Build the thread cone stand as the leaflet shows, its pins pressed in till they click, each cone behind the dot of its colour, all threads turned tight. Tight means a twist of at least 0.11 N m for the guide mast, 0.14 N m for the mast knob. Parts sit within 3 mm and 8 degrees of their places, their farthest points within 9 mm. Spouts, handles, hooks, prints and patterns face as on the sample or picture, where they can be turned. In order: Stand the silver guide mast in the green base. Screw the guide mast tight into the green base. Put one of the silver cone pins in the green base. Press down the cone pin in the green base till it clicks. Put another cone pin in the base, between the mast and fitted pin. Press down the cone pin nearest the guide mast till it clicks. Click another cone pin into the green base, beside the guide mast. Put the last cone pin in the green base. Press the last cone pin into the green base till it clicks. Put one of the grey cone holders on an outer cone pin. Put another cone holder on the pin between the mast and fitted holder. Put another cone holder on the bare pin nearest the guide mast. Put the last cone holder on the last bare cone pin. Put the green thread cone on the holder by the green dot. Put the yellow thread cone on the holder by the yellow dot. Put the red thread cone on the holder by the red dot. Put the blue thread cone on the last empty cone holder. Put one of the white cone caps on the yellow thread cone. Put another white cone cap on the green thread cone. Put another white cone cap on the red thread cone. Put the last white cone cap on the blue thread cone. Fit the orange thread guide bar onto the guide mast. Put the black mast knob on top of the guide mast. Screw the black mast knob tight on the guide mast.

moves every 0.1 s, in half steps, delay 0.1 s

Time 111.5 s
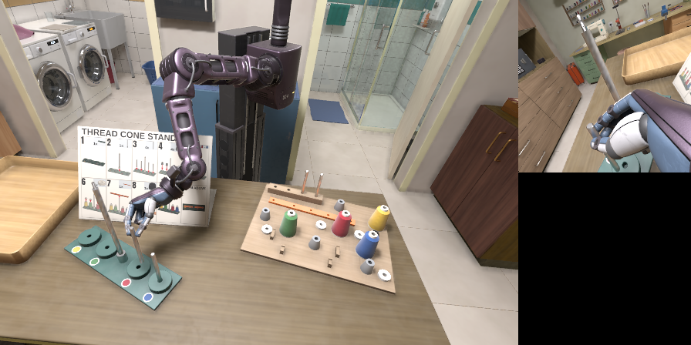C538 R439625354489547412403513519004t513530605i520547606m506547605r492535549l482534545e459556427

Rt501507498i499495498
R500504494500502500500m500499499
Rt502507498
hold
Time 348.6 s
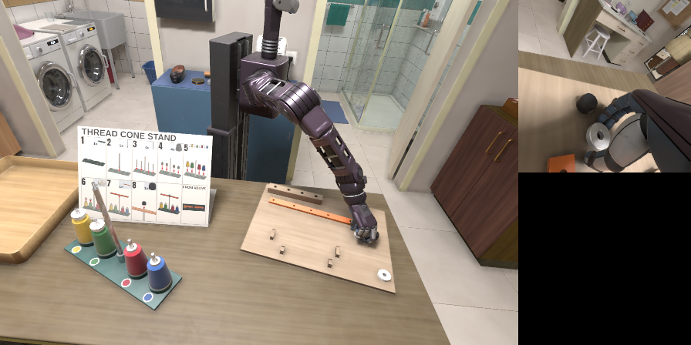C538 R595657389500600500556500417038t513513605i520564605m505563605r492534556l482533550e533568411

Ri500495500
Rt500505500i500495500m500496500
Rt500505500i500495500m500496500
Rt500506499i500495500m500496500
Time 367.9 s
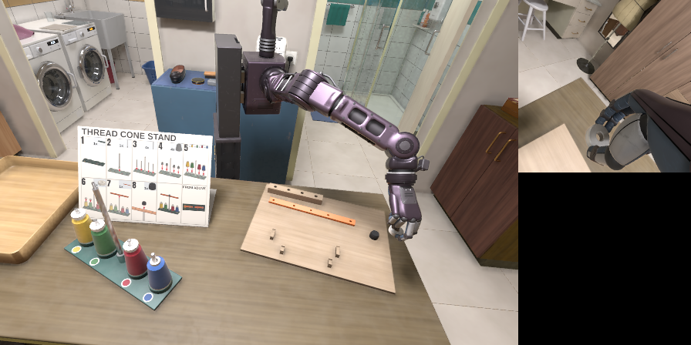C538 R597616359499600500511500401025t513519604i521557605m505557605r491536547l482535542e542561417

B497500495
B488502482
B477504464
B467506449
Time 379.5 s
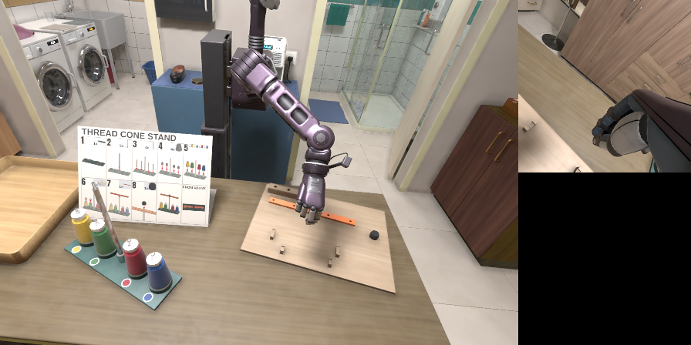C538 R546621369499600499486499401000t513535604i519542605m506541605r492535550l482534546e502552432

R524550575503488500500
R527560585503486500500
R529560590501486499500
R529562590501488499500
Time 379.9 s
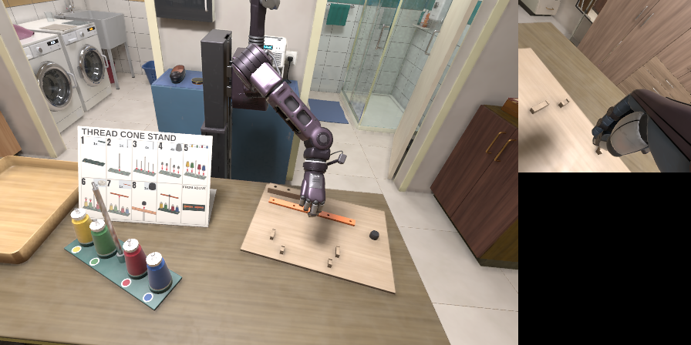C538 R552631385498600499495499400000t513535604i519542605m506541605r492535550l482534546e503550433

R527562588501488499500
R526562587501486499500
R523560584501486499500
R518552569503488497500
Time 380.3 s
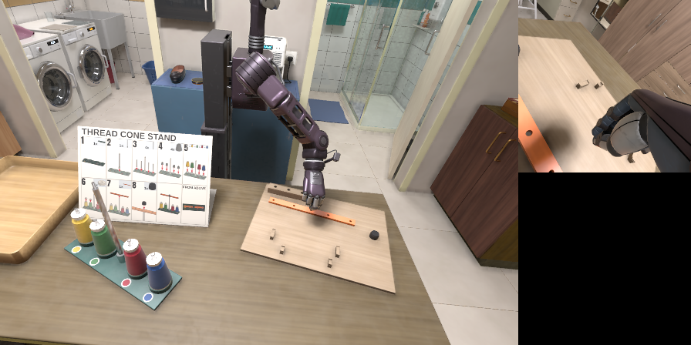C538 R558643404499600499504499400000t513535604i519542605m506541605r492535550l482534546e505554431

R511542549503490497500
R506524524
hold
hold
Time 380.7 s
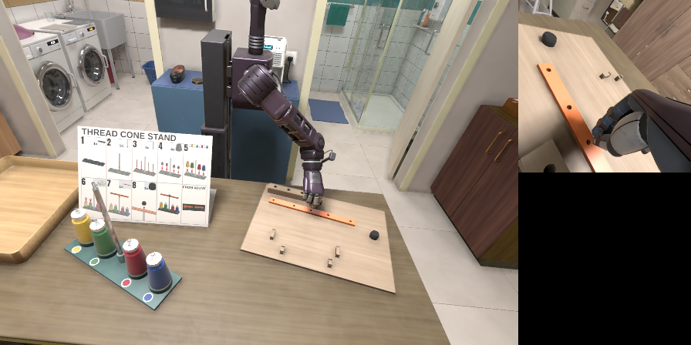C538 R560650413500600500510500401000t513535604i519542605m506541605r492535550l482534546e507561428

hold
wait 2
R493502498
R492502499
R493502498
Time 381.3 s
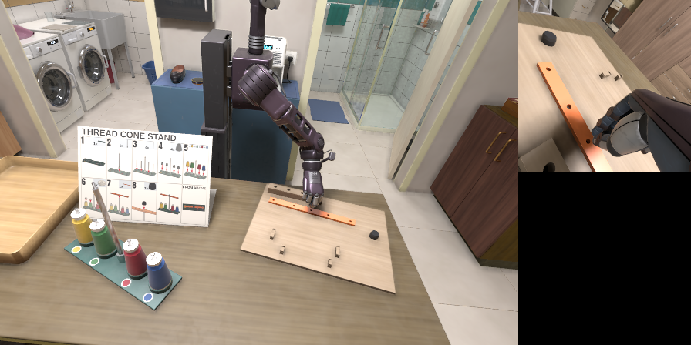C538 R560650413500600500510500401000t513535604i519542605m506541605r492535550l482534546e507561428

hold
hold
hold
R501522499
R504538499
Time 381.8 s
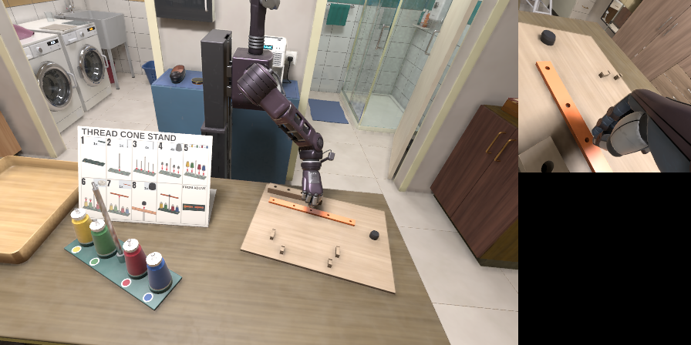C538 R559650413500600500510500401000t513535604i519542605m506541605r492535550l482534546e507560428

R503532497
R500514497
hold
hold
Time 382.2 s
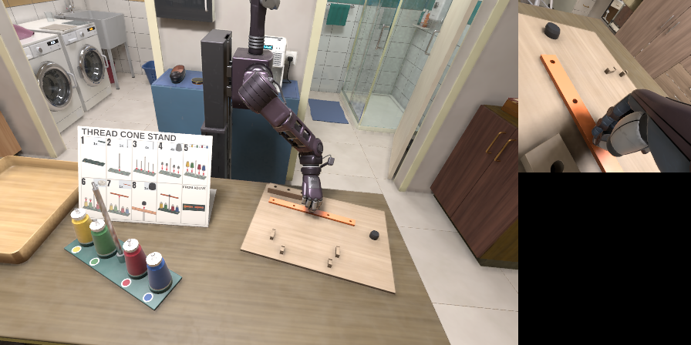C538 R560655413500600500510500400000t513535604i519542605m506541605r492535550l482534546e508566427

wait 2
R499504499
R499506499
R497506497499500501500
R493506495t501505498i500496499m499497499r500500501
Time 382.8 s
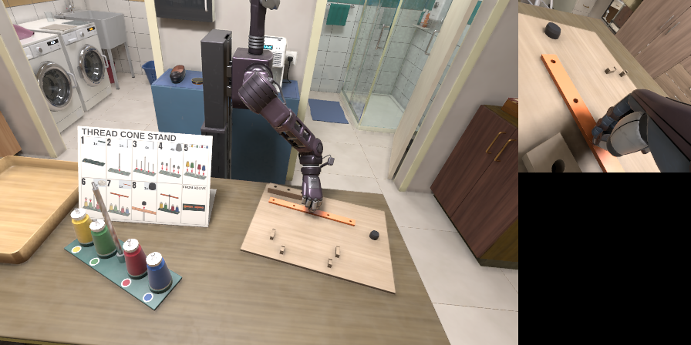C538 R560655413500600500510500401000t513535604i519542605m506541605r492535550l482534546e508566427

R489506491500500500500t501509497i499494498m499495498r500500499l501500499
R484506485t501511496r500501498l501501498
R483506483
R485506486m500496498r500501498l500500498
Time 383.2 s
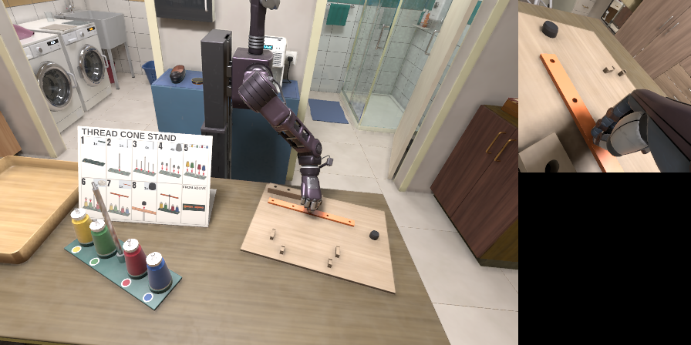C538 R559655412500600500510500401000t513536604i520541605m505540604r492535550l482534545e508565427

R492506491l500500498
Rr500500498
Rl500501499
hold
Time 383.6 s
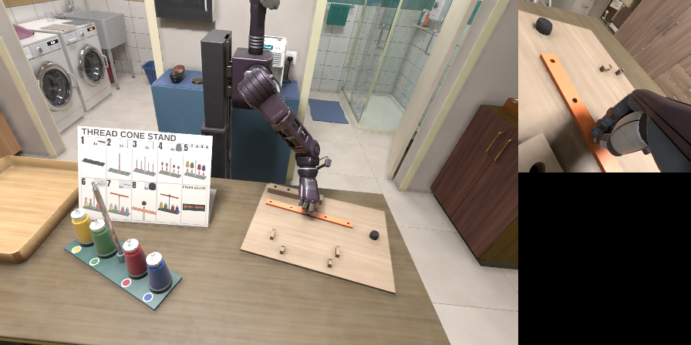C538 R557655410500600500510500401000t513536604i520541605m505540605r492536547l482534543e507563427

R497504497
R497490497t500503498i500501500m500502499r500500501l500500501
R497476497t500490501i500512501m501513501r500499505l501499503
R499466499t500481501i500516500m501520501l501498506
R497470500i500517500m500518501r500499507l500499504
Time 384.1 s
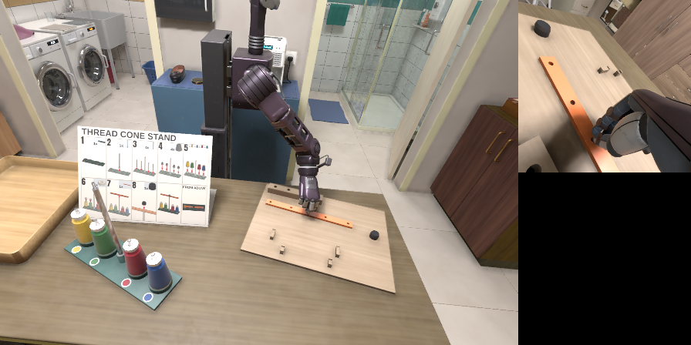C538 R557652410500600500510500401000t513535603i520544605m506544604r492535548l482535544e507561428

R499482499t500488500i500512500r500499504
Rm499504500l500500501
Rr500500501l500500501
R497502497l500500501
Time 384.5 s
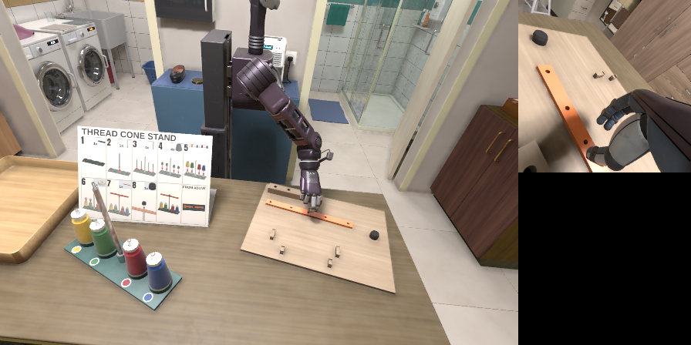C538 R557648410500600500510500401032t513517604i520561605m506562605r492534555l482533548e506557430

Rl500500501
Rt500499500i500502500
Rt499494501i498508501m499492496
Rt500484501i496518501m499482483
Rt500477500i494522499m500476467
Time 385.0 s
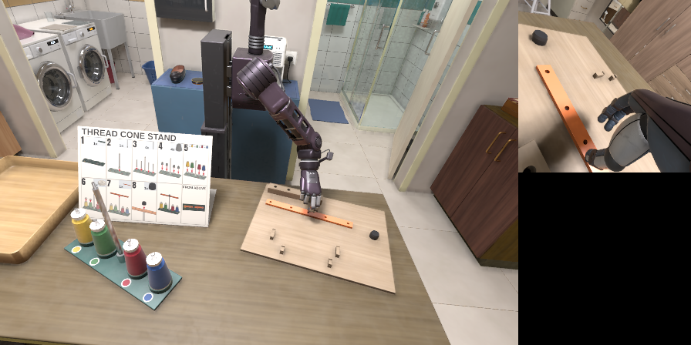C538 R557648410500600500510500401037t512513605i519567606m505557603r492534555l482533549e506557430

Rt500479498i495518497m501484464
Ri496509497
hold
Rm500500497
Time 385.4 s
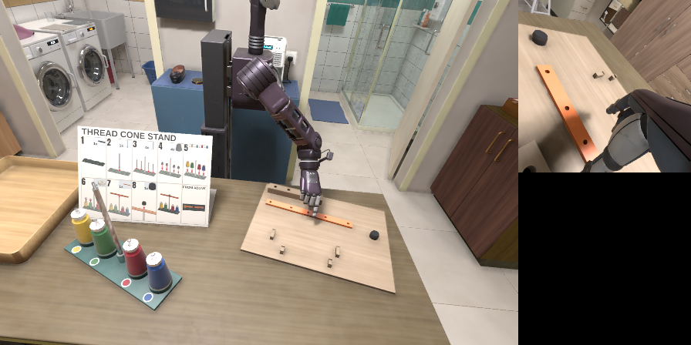C538 R557648410500600500510500401059t512490604i513587605m505537565r492534555l482533549e506557430

Ri500503499
R500486497500502500500t501508501i500493498m500500499l501499501
R506454495500504503500t500512497i500488491
R513434491500508503500t500512494i500487489
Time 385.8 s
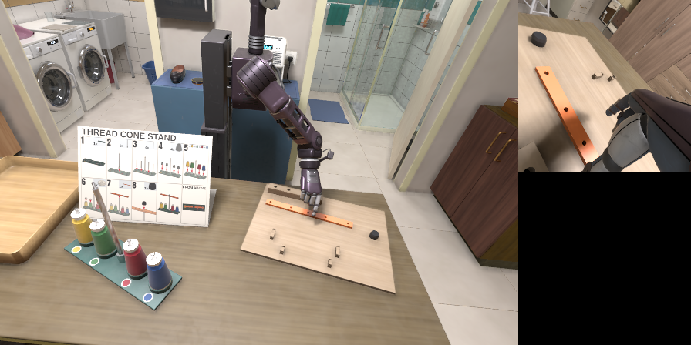C538 R557646410500600500509500400052t513494604i513581605m505537563r492534555l482533550e506556430

R525436486500514506500t500512487i500490488
R532460482501518507500t501511489i501490494
R535486482501520507500t501511492i501494497e540508497
R525518486501524504500t500507497i501496499e551512497
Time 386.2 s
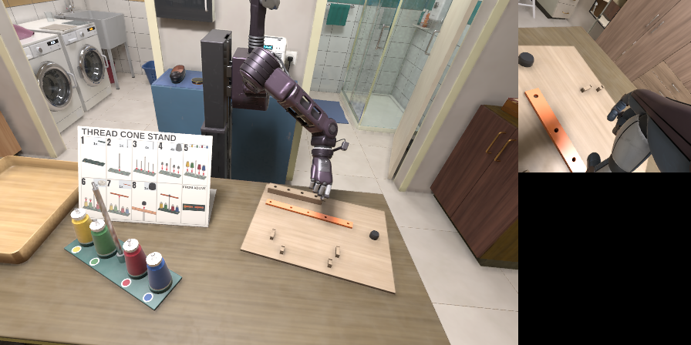C538 R563634408495600500499500400029t514510592i513566592m505537563r492534555l482532550e508551432

R510544494501528501500i500499500e561510502
R490564501500528497500i500497500m500500499e548514500
R468576509499528493500t500502500i500499500m499500500e525526492
R455574516498524491500i500497499m500500499
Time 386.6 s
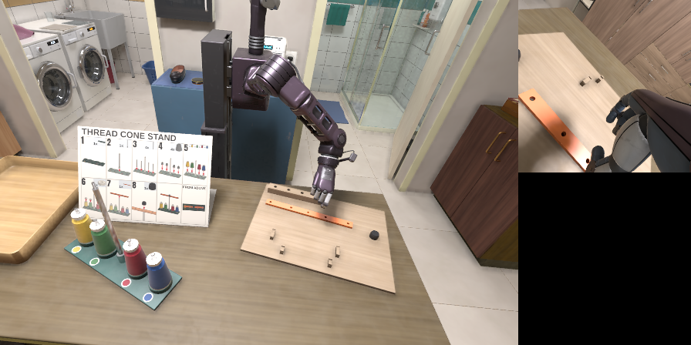C538 R564643407495600501480500402022t513515590i514563591m505537562r492534555l482532550e519555432

R455558516498518491500i500500501m500500501
R470536511499510493500t500502499i500496499m500500499l500500499
R484516503500504497500t500499500i500501500m500500501l500501500
R494506500t500499500
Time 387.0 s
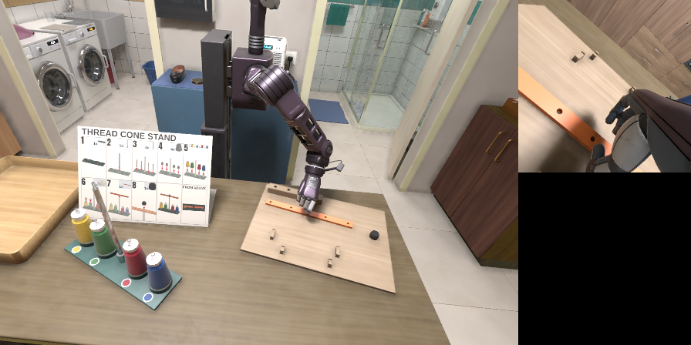C538 R557653410500600500469500405018t513518590i514560591m505537562r492534555l482532550e518561429

hold
hold
R500518497
R500534497l500499500
R499540496
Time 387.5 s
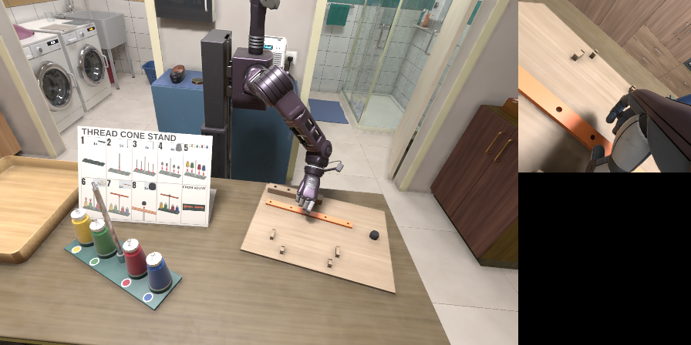C538 R557654410500600500469500405020t513516590i514562591m505537563r492534555l482533550e518562429

R497532497
R499520499
hold
Ri500500501
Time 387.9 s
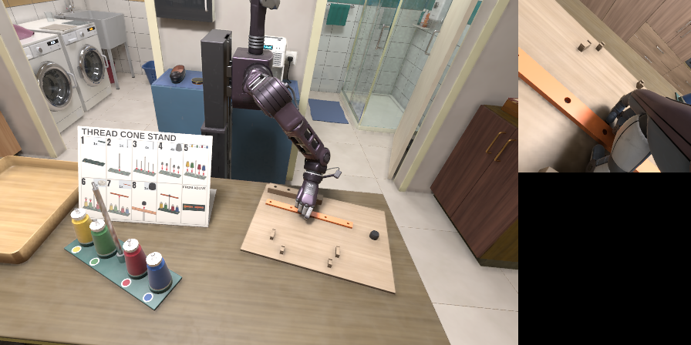C538 R557660410500600500469500405020t513516590i514562591m505537563r492534555l482532550e518568427

Rt501505500i501496501
hold
Ri500495500
Ri500495500
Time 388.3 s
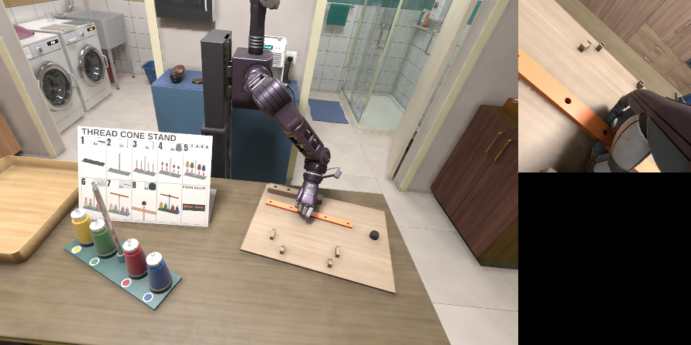C538 R557660410500600500469500405015t514520590i514559591m505537563r492534555l482532550e518568427

Rt500501500
Rt500502501i500496501
Rt500499500i500500501
Rt500501499i500498499m500500499
Rt500504498i501496498m500500497r500500497l500500498
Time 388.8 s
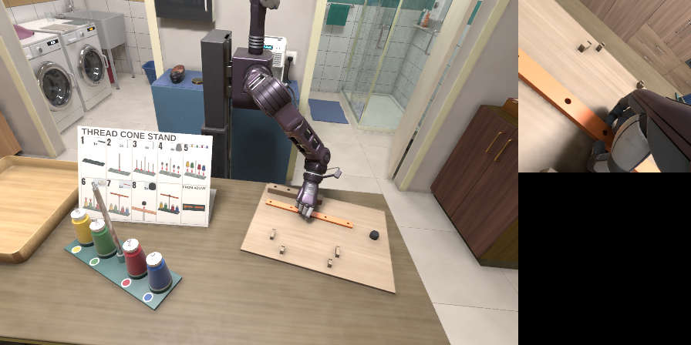C538 R557660410500600500469500405013t514521591i514556591m505537563r492534555l482532550e518568427

Rt500506498i501494498l501500498
R499500499m500500497
R499480499t501506498i501493498m500500497r500500498l501501498
R497460497r500500498
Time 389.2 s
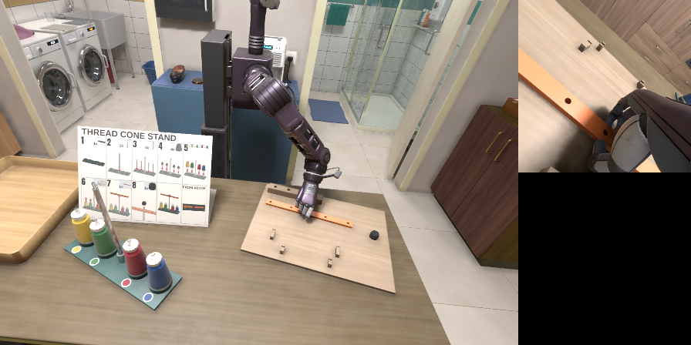C538 R557660410500600500469500405011t514522590i515555591m505537559r492534553l483532548e518568427

R497466497m500500497r500500498l500500498
R497486497t500506498r500500498l500500498
R497500497
Rm500500498r500500498l500500498
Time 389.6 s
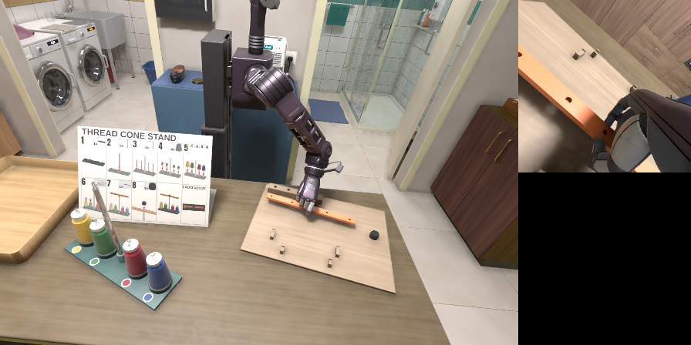C538 R557654410500600500469500405010t515523590i515555591m505537556r492534550l483533546e518562429

hold
hold
Rm500501498r499501499l500501499
R499502499
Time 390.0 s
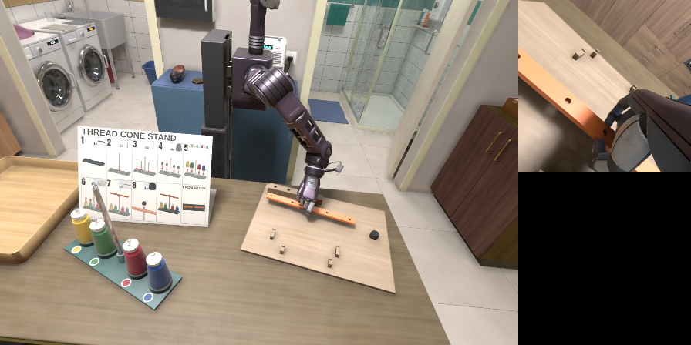C538 R557654410500600500469500405011t515523591i515555591m505537554r492534548l482533544e518562429

R500502500
hold
Rr500501499l500501499
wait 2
R501476489500498500500
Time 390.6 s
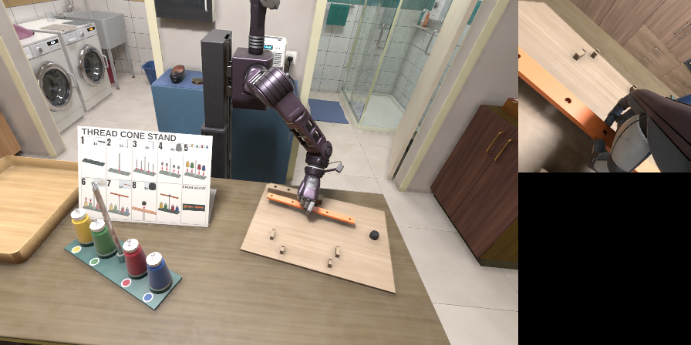C538 R557654411500600500469500405011t515523591i515555591m505538553r491535547l482535543e518562429

R504446480500494500500
R506418468499492499500
R504404459500492500500
R502398451500492500500
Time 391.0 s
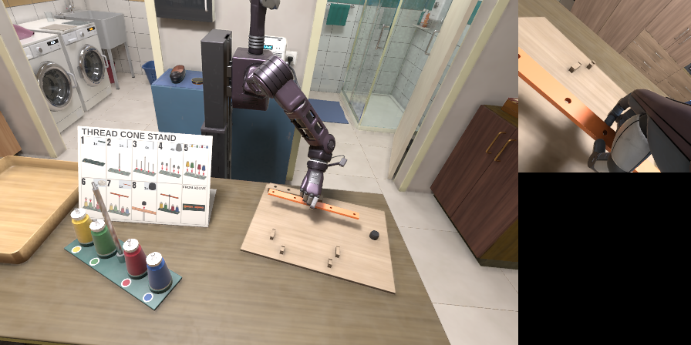C538 R558645407500600500472500404011t515523591i515555591m505538553r491536547l482535543e516554432

R499396448500492500500
R495398443500492500500
R489402440500492500500
R485410438500492500500
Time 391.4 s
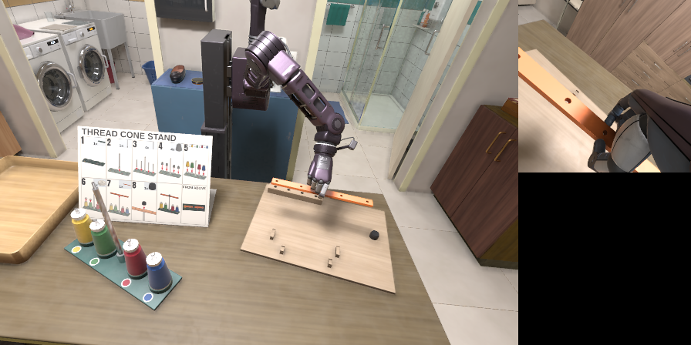C538 R558623397500600500478500403011t515523591i515555591m505538553r491536547l482535543e510542438

R483422445500494500500
R487454464
R494484484
hold
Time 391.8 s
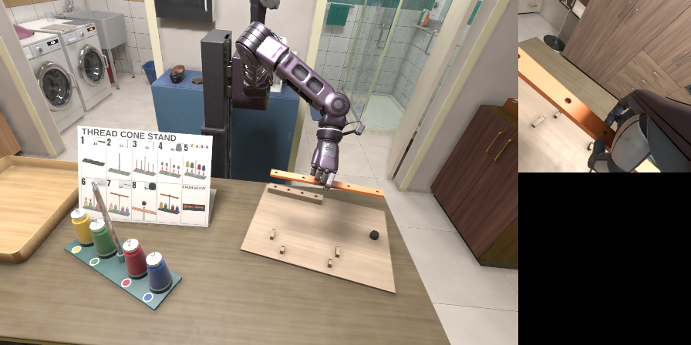C538 R555607387500600500482500402011t515523591i515555591m505538553r491536547l482535543e504538440

hold
hold
B497500498
B488499492
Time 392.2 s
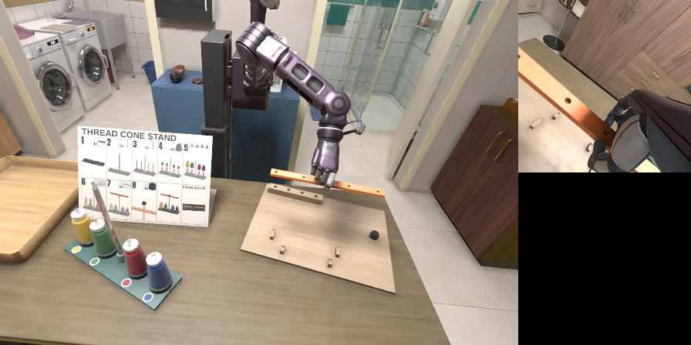C538 R555607387500600500482500402011t515523591i515555591m505538553r491536547l482535543e504538440

B475497483
R492502497500500497500 B463495474
B453493466
B445493462
